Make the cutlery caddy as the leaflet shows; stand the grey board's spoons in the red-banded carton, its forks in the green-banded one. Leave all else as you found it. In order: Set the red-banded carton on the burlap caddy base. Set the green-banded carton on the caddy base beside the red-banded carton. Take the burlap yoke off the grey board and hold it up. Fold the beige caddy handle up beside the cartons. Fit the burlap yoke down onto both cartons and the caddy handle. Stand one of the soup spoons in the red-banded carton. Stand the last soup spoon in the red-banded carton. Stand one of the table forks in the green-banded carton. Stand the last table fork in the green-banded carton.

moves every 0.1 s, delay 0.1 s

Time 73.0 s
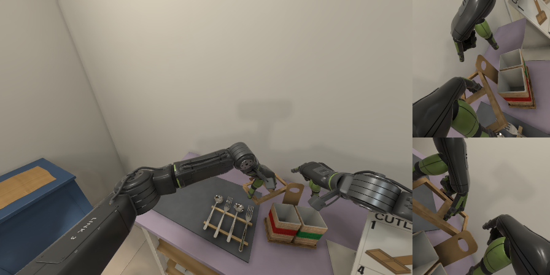C530 R588604340521592532474474593068t515490624i515602625m506543574r490541566l479540559e631561241 L551616341503600500409503458088t515504624i524401626m506401626r490457556l478458551e455577309

R507504505484491502500e497492515 Le502499500
R508504504484490502500
R508505504485490502500
R508507504485490503500 Lt502485502i499508501m500504500
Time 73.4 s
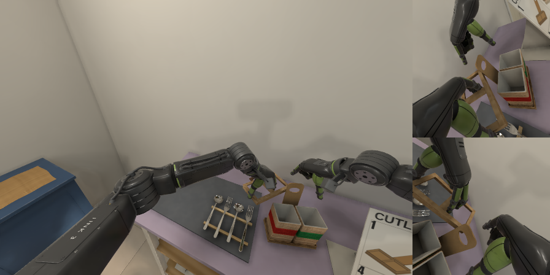C530 R592607342515598511461495592068t515490624i515602625m506543574r490541566l479540559e630558247 L551616341503600500409503458088t515504624i524401626m506401626r490457556l478458551e455577309

R508507503485489502500
R508508502486489502500
R508510502486489502500
R509511501487488502500
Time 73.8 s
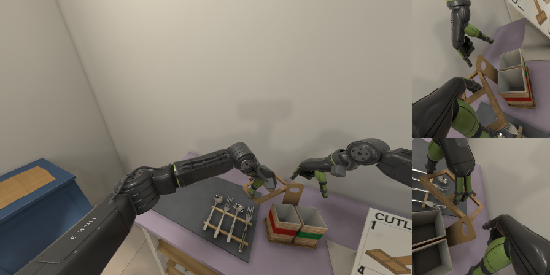C530 R596610343511599491447514584068t515490624i515602625m506543574r490541566l479540559e627557256 L551616341503600500409503458088t516504625i524400625m506401626r490457556l478458551e455577308

R508511500487487502500
R508512500487487501500 Lt500486501i499509502m500505500
R508514499487487501500
R509515498488487501500
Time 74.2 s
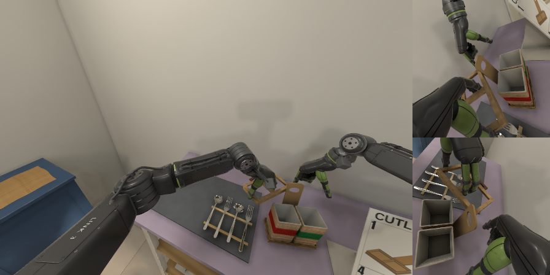C530 R600616343511595472432527568068t515490624i515602625m506543574r490541566l479540559e622558267 L551616341503600500409503458088t516503625i524400625m506401626r490457556l478458551e455577308

R509515497489487500500
R508516495489486500500
R506514495490487500500
R504512495492490499500
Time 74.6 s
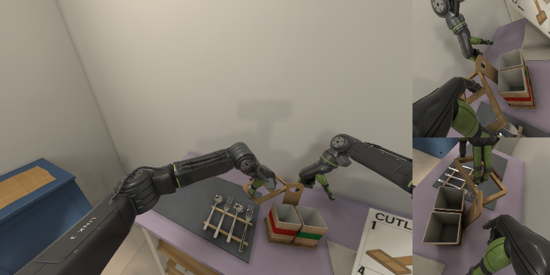C530 R605623341517589459419537546068t515490624i515602625m506543574r490541566l479540559e614562278 L551616341503600500409503458088t515504624i523400626m506401626r490457556l478458551e455577308

R503509495495493499500
R502505496497495499500
R501502497498497499500 Lt499486502
hold
